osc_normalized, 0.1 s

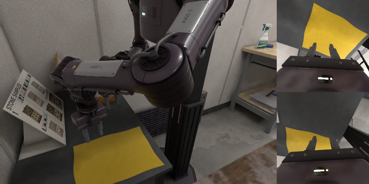R 300 -65 947, 0 0 -100, -94 -34 0, 44. L 421 111 947, 0 0 -100, -94 -33 0, 44. Base. Camera 434 580 1393, -34 -79 -50, -92 40 -1

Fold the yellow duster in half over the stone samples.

[0.000, 0.000, 0.000, 0.000, 0.000, 0.000, 0.20, 0.000, 0.000, 0.000, 0.000, 0.000, 0.000, 0.20, 0.000, 0.009, 0.007]
